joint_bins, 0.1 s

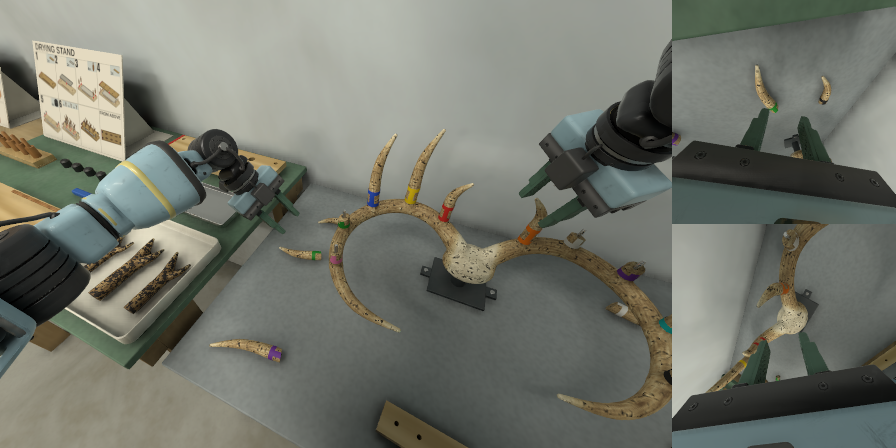R joints 134 62 -88 118 -92 90 -48, 493 -297 275, 32 -1 -95, -92 -25 -30, 41. L joints 100 24 -70 58 -80 76 -106, 641 113 97, -3 -56 -83, 73 -58 36, 41. Torso joints 392. Base. Head 0 46. Camera 200 0 537, 70 0 -72, 0 -100 0

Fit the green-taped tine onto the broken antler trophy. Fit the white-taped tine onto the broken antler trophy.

124 143 131 125 134 121 120 96 127 127 129 125 131 129 131 96 128 128 128 128 128 128
